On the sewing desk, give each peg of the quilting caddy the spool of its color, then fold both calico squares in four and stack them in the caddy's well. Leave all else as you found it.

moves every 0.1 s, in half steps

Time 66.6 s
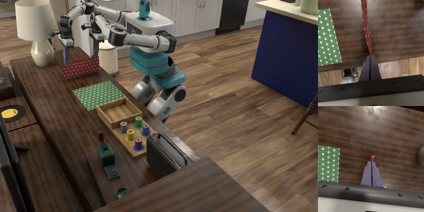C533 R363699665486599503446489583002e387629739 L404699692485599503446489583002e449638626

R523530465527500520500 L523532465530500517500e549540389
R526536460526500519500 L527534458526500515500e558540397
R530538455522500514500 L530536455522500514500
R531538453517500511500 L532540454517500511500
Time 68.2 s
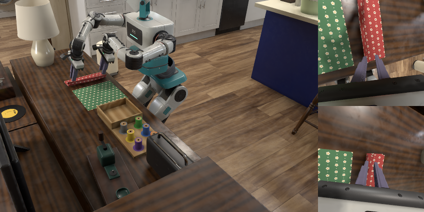C533 R375714648471592526450462578029e404639704 L416714674471592525449463578038e473655592

L500500500500500500539
hold
hold
hold
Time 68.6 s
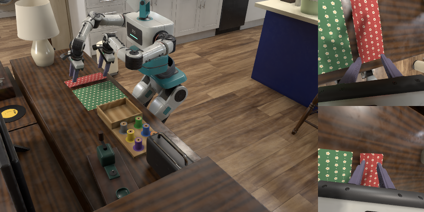C533 R375714648471592526450462578040e404639704 L416714674471592525449463578066e473655592

R500490500 L500490500
R500468500498500499500 L500470500500502500500
R493454514497500498500 L500458500496516499500
R480458545494500494500 L498462499488538500500
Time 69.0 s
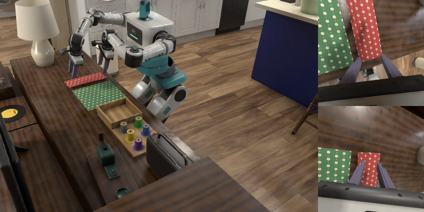C533 R374707650472593524449464578040e403636706 L416707674473593525457465583066e472652592

R469472573492502490500 L489474498484554499500
R463486586491502489500e442468603 L479484496484562499500
R461494589492502490500e451476604 L466490490484564499500
R460496591494502491500e459486602 L452496485481562500500
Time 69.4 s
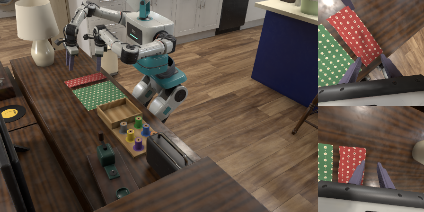C533 R366704669479596518448473581040e391629728 L410704672486596523499476597066e467650597

R461498592492502490500e465494604 L446500484481562500500
R463498593492502490500 L451504484481562500500
R470496593494502491500 L457510486483562501500
R483496592494502491500 L461514486483560501500
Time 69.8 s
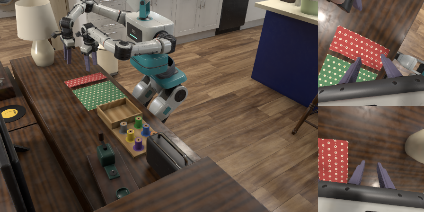C533 R359703689485598512447482583040e385629751 L400705669495599515543489590066e458649607

R499496585492502490500 L464520486483560501500
R513498575494502491500e504502589 L466524487483562501500e471496543
R523500568496502492500e509502578 L469528489483558501500
R531500561496502492500e512506573 L475526491486548500500
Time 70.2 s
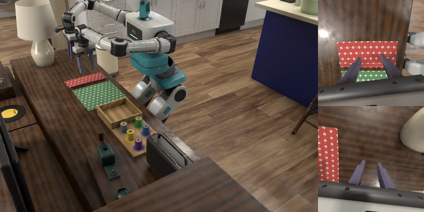C533 R362703705491599507447490584040e385630772 L393711667500600503577498564066e451649616

R540500560496502492500e515510572 L483520493490534501500
R545500556496502492500e517510569 L492510495494516501500
R546500554496502492500 L498502499499504502500
R546500554496502492500
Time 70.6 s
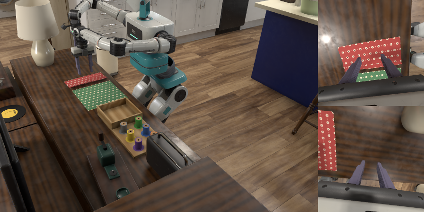C533 R372703718497600502448496586040e389633788 L391713666500600500584500554066e450649619

R544500550496502495500 L500500500
R536500543496500495500
R526500529
R511500512499500497500
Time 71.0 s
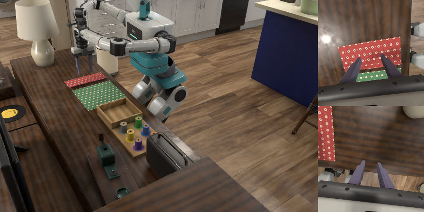C533 R379703725499600500448500586040e394637799 L391713666500600500584500555066e450649619

hold
R500500500
hold
L500510500
L499532497500502500500
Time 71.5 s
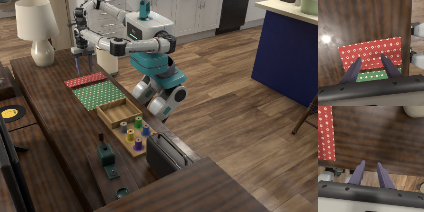C533 R379703726500600500448500586040e394637799 L391713666500600500584500555066e450650619

L501548496
L499548497
L500540500
L500528500
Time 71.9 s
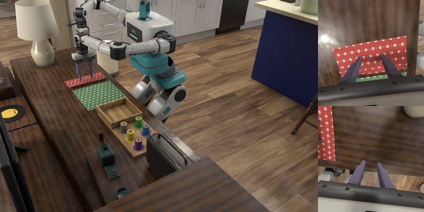C533 R379703725500600500448500586040e394637799 L391723665500600500584500554066e450655618

L500516500
L500508500
L500504500
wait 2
L500506500500500500490
L500506500500500500490
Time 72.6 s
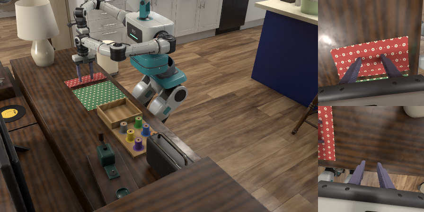C533 R379703725500600500448500586040e394637799 L391725665500600500584500554066e450656618

L500506500500500500490
hold
L500506500500500500490
L500506500500500500490
L500506500500500500490
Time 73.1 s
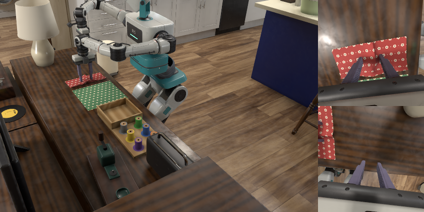C533 R379703726500600500448500586040e394637799 L391725665500600500584500554056e450656618

hold
L501506498500500500490
L501506498500500500490
L500506500498500499490
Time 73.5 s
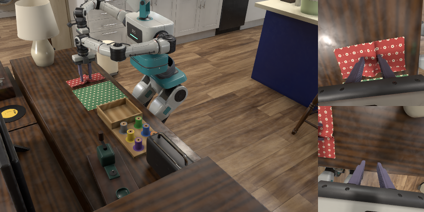C533 R379703726500600500448500586040e394637799 L391725665500600500584500554036e450656618

L500506500498500499490
L500506500500500500490
L501506498500500500490
L501506498500500500490
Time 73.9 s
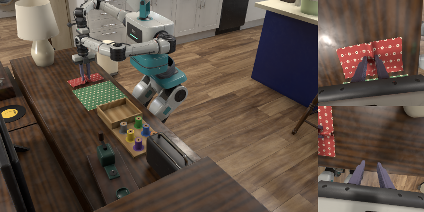C533 R379703725500600500448500586040e394637799 L391725665500600500584500554027e450656619

L501506498500500500490
hold
L501506498500500500492
L501506498500500500492
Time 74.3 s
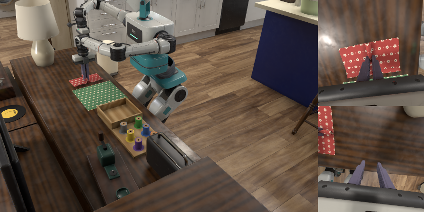C533 R379703726500600500448500586040e394637799 L391725665499600500584500554008e450656618

hold
L500506500498500499495
hold
hold
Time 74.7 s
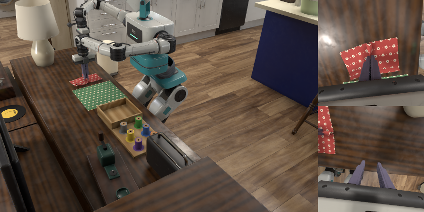C533 R379703726500600500448500586040e394637799 L391725665500600500584500554002e450656619

hold
L500482500
L500454500500498500500
L500424500500494500500e501458503
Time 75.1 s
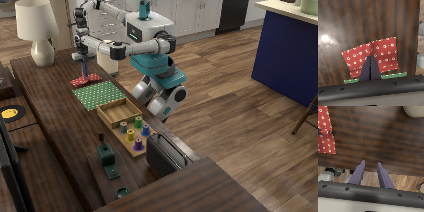C533 R379703725500600500448500586040e394637799 L391722665500600500584500554002e450654619

L502406497500488500500e502444504
L507402490500472500500e508444498
L515410477501454498500e516452487
L531440449501448498500
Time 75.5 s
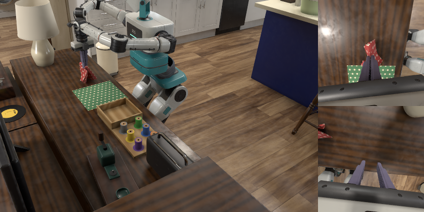C533 R379703726500600500448500586040e394637799 L392700663500600500571500570002e452643618

L547472425500448500500
L554492414501452498500
L555498412501454498500
L555502412499454497500e564500435
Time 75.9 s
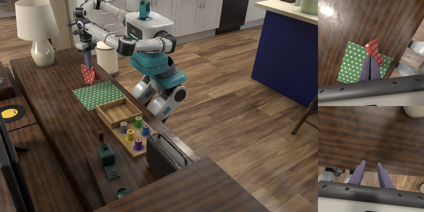C533 R379703725500600500448500586040e394637799 L403696645499600500540500591002e464642602

L555502412499454497500e571496439
L555500412498454499500
L555498412500454500500
L554498414501452498500
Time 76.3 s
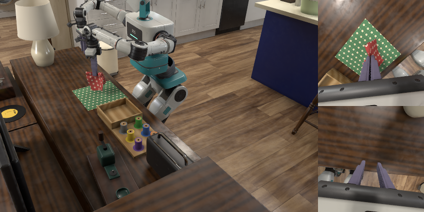C533 R379703725500600500448500586040e394637799 L415696626499600500506500600002e480642589

L554500414501452498500
L555500412498454499500
L555500412498456499500e575504473
L552500414498458499500e571500480
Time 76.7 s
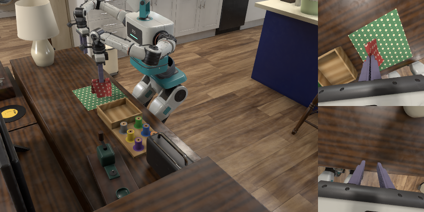C533 R379703725500600500448500586040e394637799 L426696609499600500475500597002e497644581

L549500422498460499500
L539500437501466498500
L528498454500474500500
L515500477498486499500
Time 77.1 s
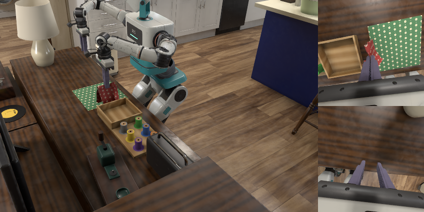C533 R379703725500600500448500586040e394637799 L435696593500600501449499586002e508645578

L504500493
hold
hold
L512508482507500504500
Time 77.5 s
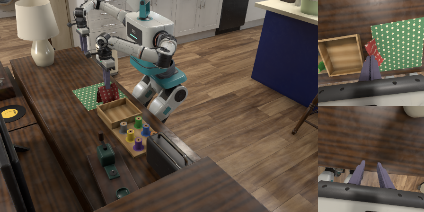C533 R379703725500600500448500586040e394637799 L437696592500600500446500584002e509645578

L524516463515500510500
R500500500 L532520452520500513500
L532520447520500513500
L533522445522500514500
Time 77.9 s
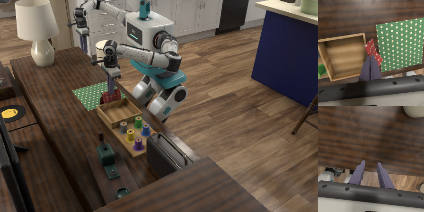C533 R379703726500600500448500586040e394637799 L443700582492599513447485583002e521650577

L535524447523500515500
L535524447525498516500
L535522447523498515500
L535524447522500514500
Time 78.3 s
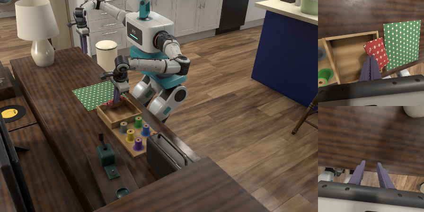C533 R379703726500600500448500586040e394637799 L450705570480593531449463578002e532655578

L534526448520500513500
L531526453515500510500
L524522463508500505500
L513514480503500502500
